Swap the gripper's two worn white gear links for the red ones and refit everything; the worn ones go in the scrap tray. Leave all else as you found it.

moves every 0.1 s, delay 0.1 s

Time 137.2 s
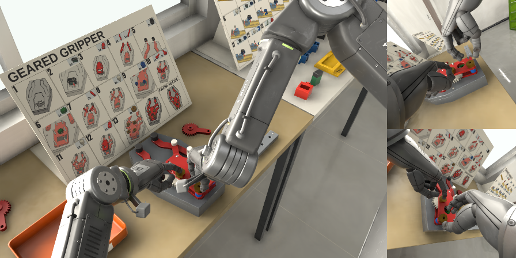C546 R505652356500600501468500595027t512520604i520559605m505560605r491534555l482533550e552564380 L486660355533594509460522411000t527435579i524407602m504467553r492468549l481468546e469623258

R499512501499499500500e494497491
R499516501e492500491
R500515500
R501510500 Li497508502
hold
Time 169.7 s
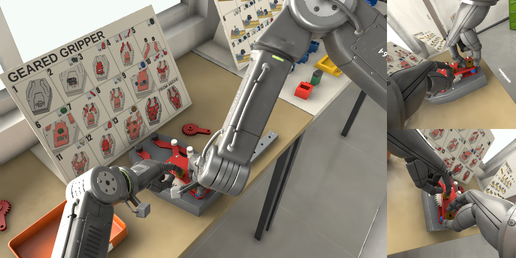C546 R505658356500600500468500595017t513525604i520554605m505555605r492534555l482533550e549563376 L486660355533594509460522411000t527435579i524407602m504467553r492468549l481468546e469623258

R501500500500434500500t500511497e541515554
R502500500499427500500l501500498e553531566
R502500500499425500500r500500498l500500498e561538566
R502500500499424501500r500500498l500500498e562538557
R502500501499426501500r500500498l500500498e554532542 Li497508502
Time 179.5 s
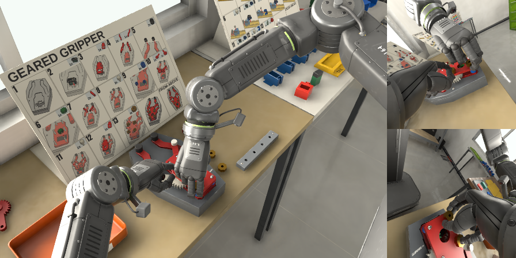C546 R505658357501600503449503414022t514522604i520556605m506557605r491536547l482535543e573583405 L487660355533594509461522411000t527435579i524408602m504467553r492468549l481468546e469623258

R501497497498554502500m500501500
R501497498498536502500i500501500r500500501l500499501
R501498500499524501500t500501500e486458471
R501499501500519500500r500500501e490474480
R502499499500517499500r500500501l500500501e498492495
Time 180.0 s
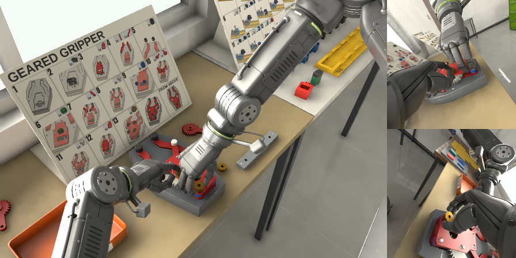C546 R505657357500600501416501445024t514521604i520557605m506558605r491536548l481534544e571562395 L487660355533594509460522411000t527435579i524408602m504467553r492468549l481468546e469623258

R502499498499517500500e509514513
R501500499499518500500r500499501l501500501
R500500500500518501500t500499500r500500501l501499502
R499500500501526500500t499499500i500501501m500501500r500498503l501499503e511539523
R500500500501542500500r500498503l500499503
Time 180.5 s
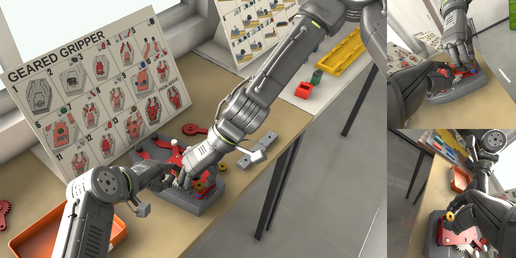C546 R505657356501600500405501468024t513521604i520557605m506558605r492535550l482533546e575570401 L487660355532594509460522411000t527435579i524408602m504467553r492468549l481468546e469623258

R500499501501559501500t499499500r500499502l500500503 Li498507503
R499498501501570502500r500500502e469524494
R499498499501575502500e450499474
R499499498501576501500r500500502l500500501e437471450
R500500499501576501500r500500502e436455431
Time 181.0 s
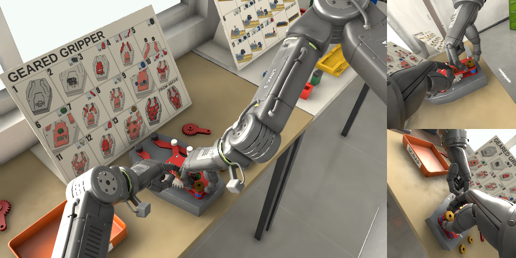C546 R505657356501600498422502563025t513520604i520558606m506559605r492534554l482533549e564577398 L486660355533594509461522411000t527435579i524408602m504467553r492468549l481468546e469623258

R501500500502576500500e442454423 Li497506502
R501499501503566500500l501500501e456464430
R501498500503544500500 Li497507502
hold
Li497507502
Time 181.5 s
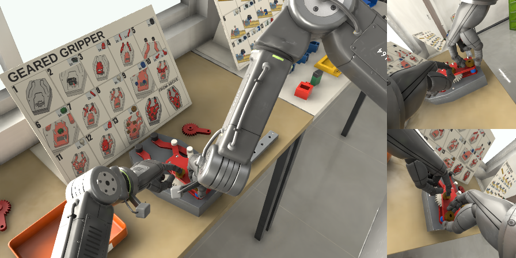C546 R505657356500600500480500598025t513520604i520558606m506559605r492534555l482533550e548565375 L486660355533594509460522411000t527435579i524407602m504467553r492468549l481468546e469623258

hold
hold
R501500500500499500500t500501500i500497500m500498500 Li497507502
R501500500500497500500t500504500i500495500m500495500
R501500501499493500500m500495500
R501499501499487500500t500504501i500499500m499500500e506495504
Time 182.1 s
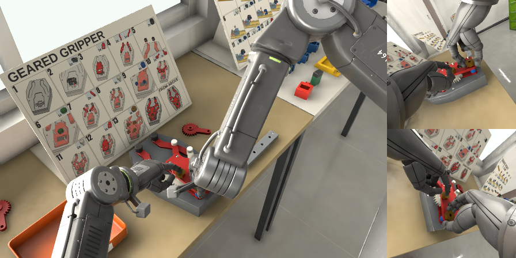C546 R505657356500600501480499598021t513523604i520555606m506557606r492534555l482533550e548564375 L486660355533594509460522411000t527435579i524407602m504467553r492468549l481468546e469623258

R500499500499468500500t500501500i500497499m500498499
R501500500500449500500t500505498i499495498m500496498r500500498l500500498e527506537
R501500500500434500500t501510497i499494498m500494498e541515554
R502500500499427500500r500500498l500500498e553528566 Li498508503
R502499500499425501500t500510497i500495499m500495499r500500498l501500498e560535564
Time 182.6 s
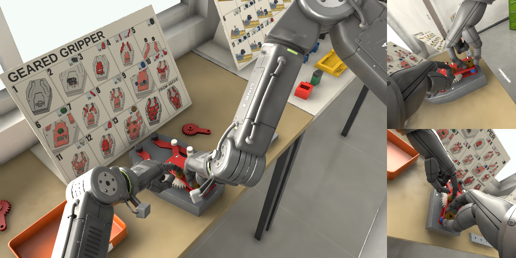C546 R505657356501600500430501572015t514525604i520552605m505554605r492534554l482533548e559566388 L487660355532594509460522411000t527435579i524407601m504467553r492468549l481468546e469623258

R502499500500424501500t499510497r500500498e561539557
R502499501500426501500i499495499r500500498l500500498e554534543
R502500501499428501500m500495498r500500498l500500498 Li497508502
R501499501498438502500e514486500
R498498502498449503500r500500498l500500498e505490498
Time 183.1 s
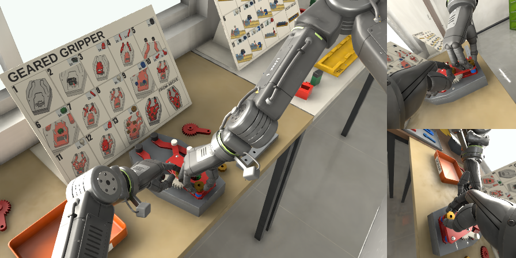C546 R506658356503600501405504469014t513526604i520552605m505555605r492534550l482533545e576574403 L487660355532594509461522411000t527435579i524408602m504467553r492468549l481468546e469623258

R496498502498459503500e506519509
R497498502499463502500e511544519
R498499502499457501500r500501498l500501499
R499499501499446500500
R499499501498436500500t496510497 Li498508503
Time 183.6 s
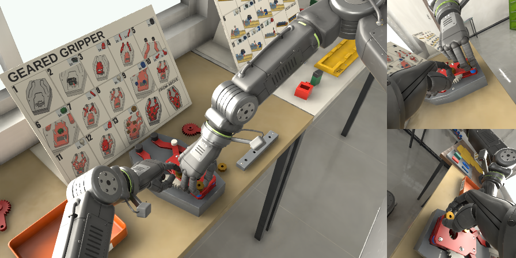C546 R505657356501600502434502425015t516525604i520552605m506553605r492534548l482534544e578587408 L487660355532594509461522411000t527435579i524408602m504467553r492468549l481468546e469623258

R499499500498429500500e464540490
R499499500497425500500e455524481
R499499499498424500500t494509497i499494498r499501499l500501499e444500470
R499499499498436499500e448488468 Li498507502
R498498498499459499500
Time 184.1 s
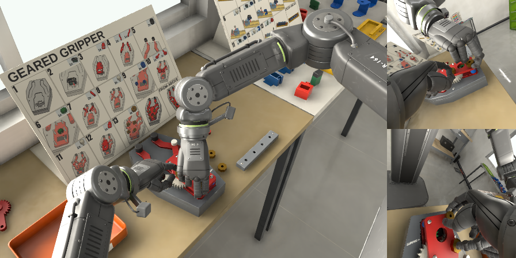C546 R505657357500600501534501406015t514526604i520552605m506554605r491536547l482535543e562595401 L487660355533594509461522411000t527435579i524408602m504467553r492468549l481468546e469623258

R498499498499480499500
hold
R499499498500498500500
hold
Rt497507498i500496499m500497499 Li498506502
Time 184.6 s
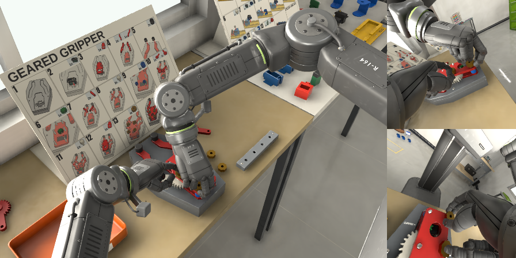C546 R505657357500600500550500413015t514525604i520552605m506554605r491536547l482535542e558593398 L487660355533594509461522411000t527435579i524409602m504467553r492468549l481468546e469623258

R499499498500502500500t499502500i500499500m500499500
R499499498500504500500t500499500i500501500m500501500
R499499498500507500500i499501500m500501500 Li498506502
R499499499500513500500t499499500i500502500m500502500e506497504
R500499500500532500500t499498500i500502500m500503500
R500498500500551500500i500502500e534488519
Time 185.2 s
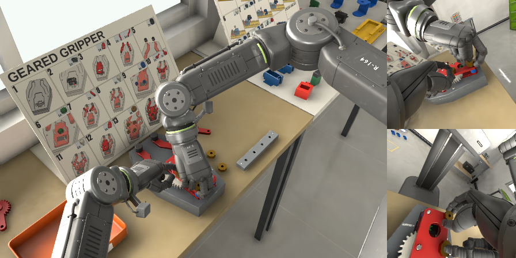C546 R505657356500600500537500407021t515522604i520555605m506557605r491536547l482535542e560592399 L486660355533594509461522411000t527435579i525407602m504467553r492468549l481468546e469623258

R501498500500566500500
R502498500500573500500t499500500e544471517 Li497507502
R502499500500576500500t499500500i500502500r500500502l500499503e536462508
R501498499499573501500t499499500r500499503
R501498498498558502500t499499500r500498506l501498505
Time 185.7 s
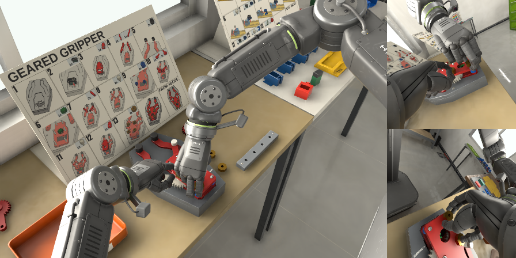C546 R505657357502600503453503412024t514521604i520557605m506558605r491535548l481534544e575580405 L487660355533594509461522411000t527435579i524408602m504467553r492468549l481468546e469623258

R501497497498540502500i500501500l500500503
R501498499499526501500r500500503l500500502e486453469
R502499500499519500500r500500502l500500501e489470477
R502499500499517500500
R502500499499517500500m499501500l501500501 Li497507503
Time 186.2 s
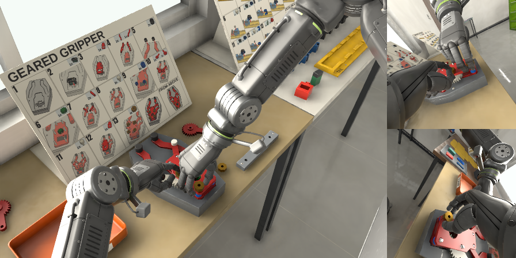C546 R505657356501600500415501447025t513520604i520558605m506558605r491534554l481533548e571562394 L487660355533594509460522411000t527435579i524407602m504467553r492468549l481468546e469623258

R501500499500518500500r500500501
R500500500500518501500
R499499500501525501500r500500501l500500501
R500500500501541500500
R500499500501558500500 Li498506502
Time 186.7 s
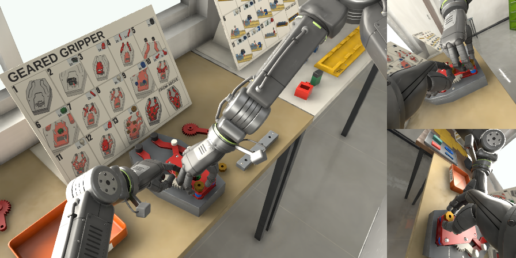C546 R505657356501600500404501471026t513520604i520558605m505559605r491534555l482534549e576574403 L487660355533594509460522411000t527435579i524408602m504467553r492468549l481468546e469623258

R499499501501570501500
R499498500501574502500e452503476 Li498505502
R499499499501576501500l501499500e440474453
R500499499501576501500e436454432 Li497505501
R501500500502576500500e441454423 Li497506501
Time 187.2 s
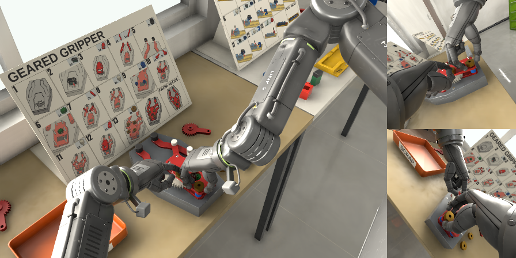C546 R505657356501600498421502561026t513520604i520558605m505559605r491534555l482533550e559573393 L486660355533594509461522411000t527435579i525408602m504467553r492468549l481468546e469623258

R501499501503568500500e454463428
R501498500503546500500
R501498500502524500500
hold
Li497508503
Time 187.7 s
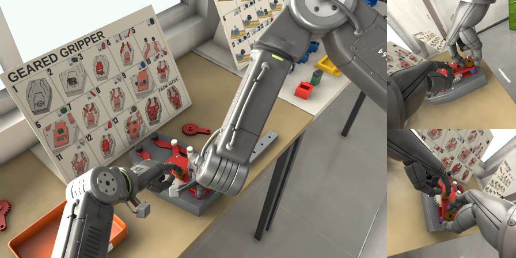C546 R505657356500600500480500598026t513520604i520558605m505559605r491534555l482533550e548564375 L486660355533594509460522411000t527435579i524407601m504467553r492468549l481468546e469623258

hold
Rt500501500i500498500m500499500 Li497508503
R501500500500499500500t500504500i500495500m500495500
R501500500500497500500
R501500500500494500500t499504500m500496500
R501500500500489500500t500503499i499498499m500499499e503497501
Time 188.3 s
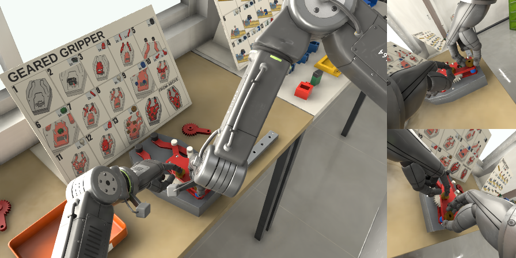C546 R505657356500600500480500598019t513523604i520555606m505555605r491534555l482533550e548564375 L486660355533594509460522411000t527435579i524407602m504467553r492468549l481468546e469623258

R501500500500473500500t500507498i499496498m500497498r500500498l500501499
R501500500499453499500t501510497i499495498m500496498l500500498e524503532
R501499500499436500500r500500497e538513551
R502499500499428500500m500495499l501500498e551525564
R502499500499425501500t499509498r500500498l501501498e559534565
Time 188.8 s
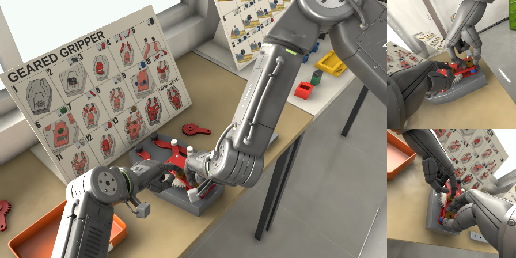C546 R505657356502600500426501567015t514526604i520552604m505554604r491533552l482533547e558566387 L487660355532594509460522411000t527435579i524407602m504467553r492468549l481468546e469623258

R502499500500424501500i500496500r500500498e562538559 Li497509503
R502499501500425501500r500500498l500500498e557537547
R502500501499427501500t498509497m500495498r500500498l500500498
R501499501498435502500e518491504
R499498502498447503500i499495498r500501498l500501498e506486497
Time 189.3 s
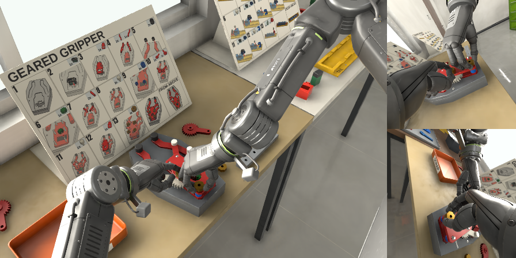C546 R506657356504600501404504472014t514527603i520552605m505555605r492533550l482534544e576574403 L487660355532594509460522411000t527435579i524408602m504467553r492468549l481468546e469623258

R497498502498457503500
R496498502499462503500
R497499501499457501500 Li498508502
R498499501499445500500i499497499r500501499l500501500e496560514
R499499501498434500500
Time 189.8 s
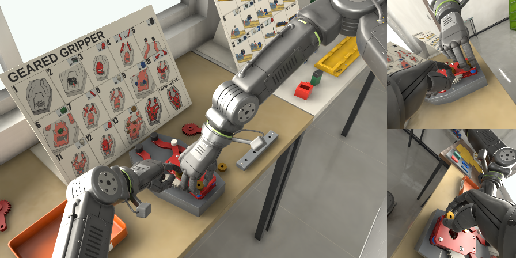C546 R505657356501600502439503421014t515526604i520552605m505554604r492535548l482535543e577585407 L487660355532594509461522411000t527435579i523408602m504467553r492468549l481468546e469623258

R499499500497427500500e466543492
R499499500497424500500t496509498r500501499
R499499499497424500500e445507471
R498498498498436500500e450492469
R498498498499459499500
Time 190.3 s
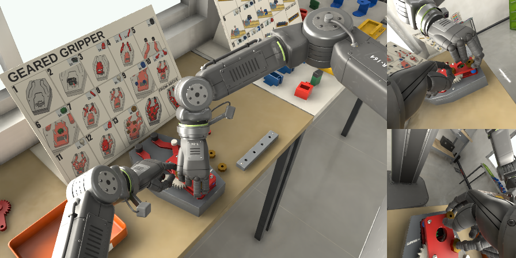C546 R505657357500600501525501403014t515526604i520552605m505554605r492536547l482535543e562595401 L487660356532594509461522411000t527435579i524408602m504467553r492468549l481468546e469623258

hold
Rt495509497
R499499498500498500500
hold
hold
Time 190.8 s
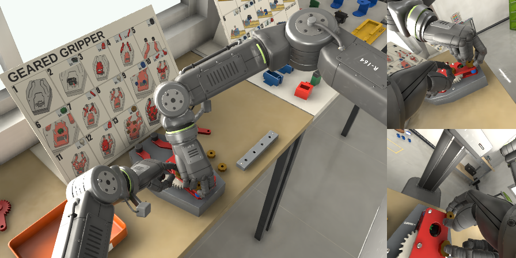C546 R505657357500600500550500413015t514526604i520552605m505554605r492536547l482535543e558593398 L487660356533594509461522411000t527435579i524408602m504467553r492468549l481468546e469623258

R499499498500502500500t497507498i499497499m500496499
R499499498500504500500t499502500i500499500m500499500
R499498498500507500500t500499500i500501500m500501500 Li498507503
R499498498500513500500t500499500i500501500m500501500
R500498499500531500500t500499500i500502500m500502500e521494513 Li498507503
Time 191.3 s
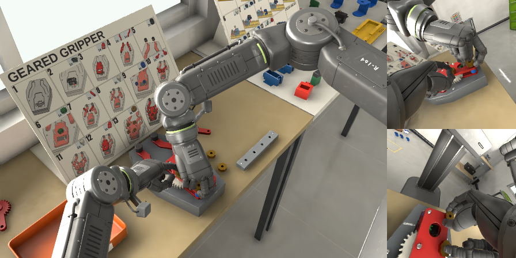C546 R505657356500600500544500410018t515524605i520554605m505555605r492536547l482535543e559593398 L486660355533594509461522411000t527435579i525408602m504467553r492468549l481468546e469623258

R500499499500550500500t499499500i500502500m500503500e534488519 Li497506502
R501499500500565500500t499498500i500502500m500502500 Li497506502
R501499500499572500500e543473517
R501499500499574501500e538465510
R501498499499571501500i500501500
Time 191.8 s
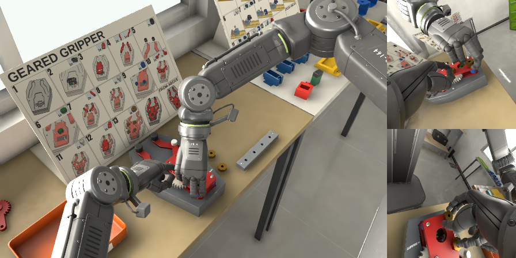C546 R505657357501600502464502407023t514521605i520557605m505558605r492536547l482535543e573584405 L486660355533594509461522411000t527435579i524408602m504467553r492468549l481468546e469623258

R501498498498556501500i500501500r500498502l500499501
R501497498498539501500t499499500i500501500r500498505l501498503
R501498499499525501500r500499505l500499502
R501499501500519501500e487463473
R502499501500517500500r500500502l500500501e491475480
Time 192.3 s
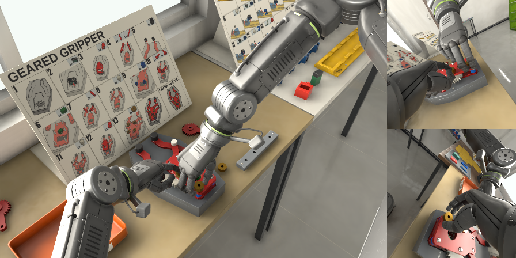C546 R505657356501600500420501440025t513520605i520558605m505558605r492534552l482534545e572564397 L486660355533594509461522411000t527435579i524407602m504467553r492468549l481468546e469623258

R502500499500516500500m500501500r500500502 Li498505501
R502500498499516500500i499501500l500500501
R501500499500517500500r500500502l500500501 Li497506502
R500500499500524500500l500500501e516541529
R500500501501540500500l500500501 Li497507502
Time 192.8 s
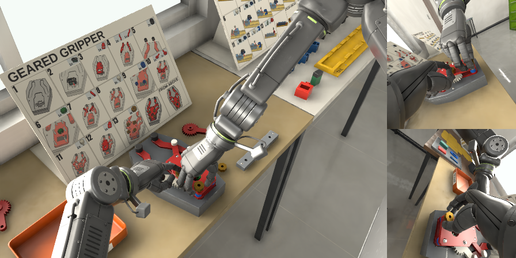C546 R505657356501600500409501460026t513520605i520559605m505559605r492534554l482534547e575568400 L487660355532594509460522411000t527435579i524407602m504467553r492468549l481468546e469623258

R500500501501557501500r500500501l500500501
R499499502501569502500l501499503
R498498500501565502500e465514489
R499498499501545502500 Li498507502
hold
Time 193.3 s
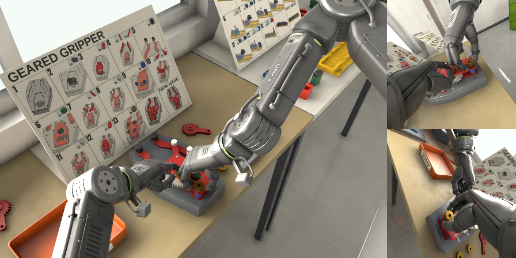C546 R505657356501600499406501534026t513520605i520559605m505559605r492534556l482533550e568580402 L487660355532594509460522411000t527435579i524408601m504467553r492468549l481468546e469623258

Li497508503
hold
hold
R501500500500500500500t500502500i500499500m500499500
Rt500505500i500495500m500495500
hold
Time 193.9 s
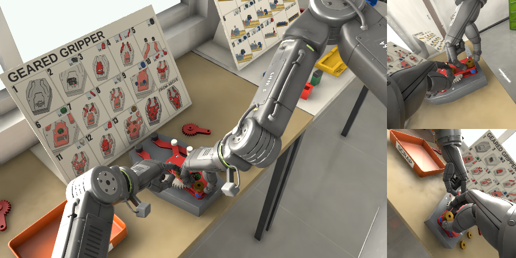C546 R505657356500600500411500546024t513521605i520558605m505558605r492534556l482533550e567580401 L487660355533594509460522411000t527435579i524408602m504467553r492468549l481468546e469623258

Rt500501500i500499500m500499500
Rt500505498i500499499m500499499r500500499l500500499
Rt500510497i500497499m500497498r500500497l500500498
R500500500t501512497i500495499m500496499
R500500500500499500500m500496499l501500498
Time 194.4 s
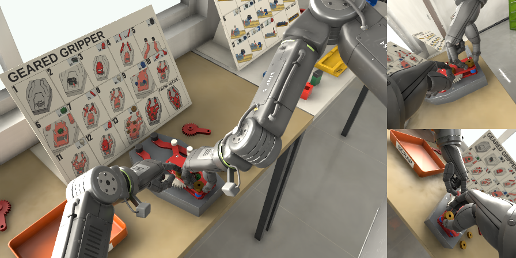C546 R505657356500600500411500546017t513525604i520555605m505555604r492534554l482533549e567580401 L487660355533594509460522411000t527435579i524408602m504467553r492468549l481468546e469623258

R500500500500497500500i499495499m500495499r500500498l501500498
R500500500500494500500t501511497r500500498 Li498508503
R500500500500489500500r500500498l500500498e507497503
R500500500500473500500r500500498l500500498
R500500500499454500500e529491511
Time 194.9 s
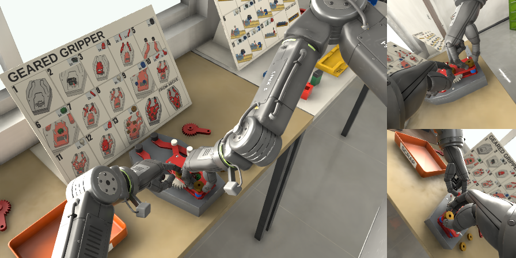C546 R505657356500600500408500539016t513525604i520554605m505554605r492534551l483533546e569579402 L487660355533594509461522411000t527435579i524408602m504467553r492468549l481468546e469623258

R501500500499441500500m500497499r500500498l500501498e532492511 Li498507502
R501500500499437500500e524485505
R501500499499441501500e509478495
R499498501499449502500t496509498m500494498r499501499l500501499e502488496
R497498501499456503500e505515507
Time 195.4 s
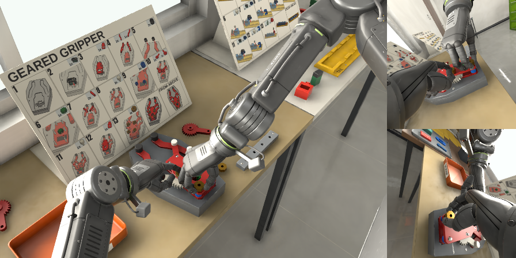C546 R506657356503600501407503463014t516528604i520554605m505555605r492534549l482534544e577573403 L486660355533594509461522411000t527435579i525408602m504467553r492468549l481468546e469623258

R497498501499461502500e508544517 Li497508502
R498499500499457501500t492508497r500501499
R499499501499446500500
R499499501498435500500t489506497i500498499m500497498r500501499
R499498501497428500500t493509497i500496499m500495498e467539491
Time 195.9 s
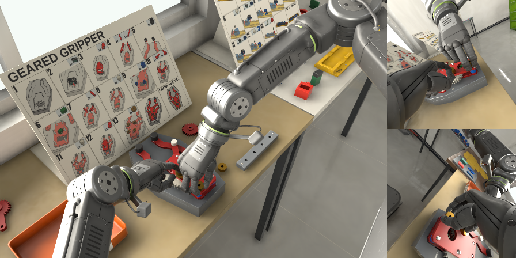C546 R506657356501600503455503411009t522531603i519552605m505553604r492535547l482535543e577591408 L487660355532594509461522411000t527435579i523408602m504467553r492468549l481468546e469623258

R498497501497430500500e458524483
R499496499497439500500m500495499r500501500e457507479 Li498508503
R500495498498449500500e462493478
R499495498499458500500e465485477
R498495499500468500500e472485480
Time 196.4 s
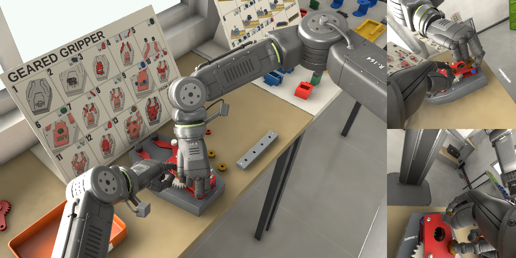C546 R506657357500600500529500404008t523532603i520552605m505553605r492536547l482535543e562595401 L487660355532594509461522411000t527435579i524408602m504467553r492468549l481468546e469623258

Rt491502500i499498500m500497499 Li498507502
Rt490500501i500499500
R498498498500497500500t491498501m500498499r500499501l500500501
Rt492499500i500501500r500499502l500500502
R498499498500499500500m500498499r500499503l500499503 Li498506502
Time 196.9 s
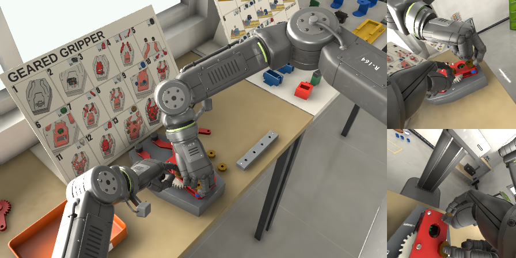C546 R505656357500600500549499413012t520529604i520552605m505555606r492535548l482535544e558593398 L487660355533594509461522411000t527435579i524409602m504467553r492468549l481468546e469623258

Rt494501499r500499503
Rt495502500m500498500r500499503l501499502
Rt497502500m500499500l500500501
R501499499500501500500t499501500i500499500m500499500r500500499
R501500499500503500500t501501499i500501500m500500499l500500499e499495499
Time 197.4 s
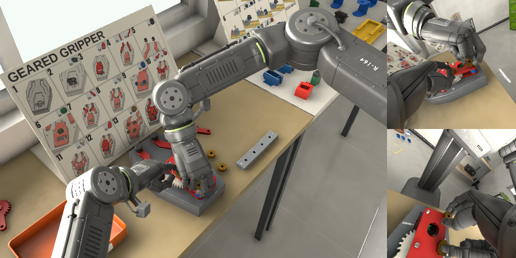C546 R505656356500600500549499413017t517525605i520554605m505555606r492534552l482534547e558593398 L486660355533594509461522411000t527435579i524408602m504467553r492468549l481468546e469623258

R501500499500507500500t501500499m500501499l500500499
R501501499501512500500t501499500i500503500m500502500
R501501500501528500500t500498500i500503500m500503500
R501501500501546500500t500497500i500504500m500504500e531492518
R501500500500560500500m500502500
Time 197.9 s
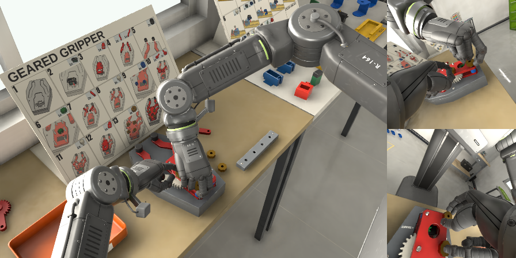C546 R505656356500600501532501405022t518523605i520557605m505557605r492534550l482534546e563590401 L486660355533594509461522411000t527435579i525407602m504467553r492468549l481468546e469623258

R501500500499567500500t498498500i500501500r500500501l500500501
R501500500499570501500t497499500r500500502
R501500500499569501500t496499500l500500501e528464503 Li497507502
R501499499499555501500t497499500r500500502l500500501e517464497
R501498498498538502500t498499500l500500501
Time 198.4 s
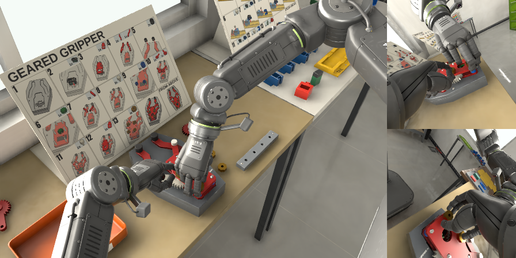C546 R505657357502600502444502417026t515521605i520559605m505559605r492534552l481534547e576579405 L487660355533594509461522411000t527435579i524408602m504467553r492468549l481468546e469623258

R500498498498525501500t498500500r500500502l500500501
R500499498499518501500r500500503l501499503
R500500498500516500500
R501500499501516500500l501500501e483461471
R502500500501516500500e488472478
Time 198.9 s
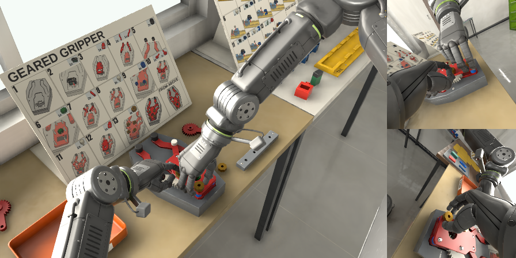C546 R505657356500600500419500441026t513520605i520559605m505559605r492534556l482533550e573565398 L487660355533594509460522411000t527435579i524408602m504467553r492468549l481468546e469623258

R502500499500515499500
R503501498499520499500
R501501498500536499500e519554536
R500500501501553501500 Li497508503
R498498503501565502500
